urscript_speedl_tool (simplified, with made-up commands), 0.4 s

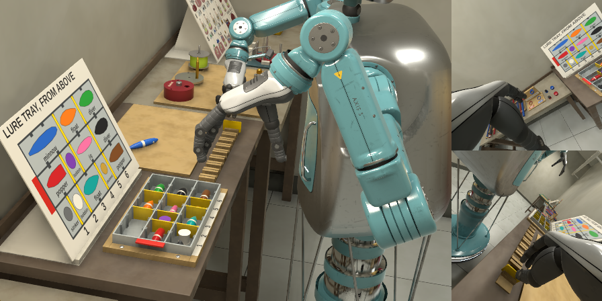R 64 832 1890, -2 100 -8, -23 -8 -97, 15, tips 15 32 125, 21 62 126, 4 62 126. L 50 511 1007, 0 100 0, 100 0 -1, 96, tips 15 12 123, 21 -106 124, 4 -106 125. Base. Camera 900, 2 45 89, 100 -5 0

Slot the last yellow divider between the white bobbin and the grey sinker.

right: speedl(in_tool([-0.003, -0.001, 0.073, 0.00, 0.00, 0.00]), a=5)
right: rq_move(229)
right: set_thumb([0.000, 0.004, 0.000])
right: set_index([0.000, -0.007, 0.000])
right: set_middle([0.000, -0.006, 0.000])
left: speedl(in_tool([0.000, 0.000, 0.000, 0.00, 0.00, 0.00]), a=5)
left: rq_move(0)
left: set_thumb([0.000, 0.000, 0.000])
left: set_index([0.000, 0.000, 0.000])
left: set_middle([0.000, 0.000, 0.000])
set_base([0.000, 0.000, 0.000])
